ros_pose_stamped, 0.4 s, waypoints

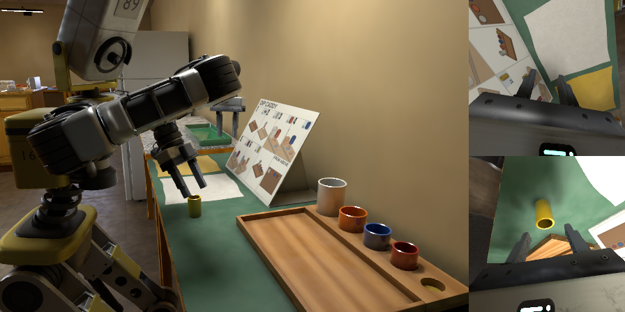R 274 6 81, 42 -27 -87, 55 83 0, 66. L 387 269 172, -4 -10 -99, -90 43 0, 41. Base. Camera 283 -836 399, 11 96 -27, 99 -12 0
right_pose: {position: {x: 0.2738, y: 0.0057, z: 0.0808}, orientation: {x: 0.280, y: 0.925, z: -0.073, w: 0.248}}
right_gripper: {position: 0.0663}
left_pose: {position: {x: 0.3872, y: 0.2688, z: 0.1723}, orientation: {x: 0.532, y: -0.845, z: 0.030, w: 0.043}}
left_gripper: {position: 0.0413}
base: {forward: 0.0000, left: 0.0000, turn_left: 0.000}

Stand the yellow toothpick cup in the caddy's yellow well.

right_pose: {position: {x: 0.2744, y: 0.0040, z: 0.0440}, orientation: {x: 0.280, y: 0.925, z: -0.073, w: 0.247}}
right_gripper: {position: 0.0543}
left_pose: {position: {x: 0.3871, y: 0.2688, z: 0.1721}, orientation: {x: 0.532, y: -0.845, z: 0.030, w: 0.043}}
base: {forward: -0.0001, left: 0.0000, turn_left: 0.000}
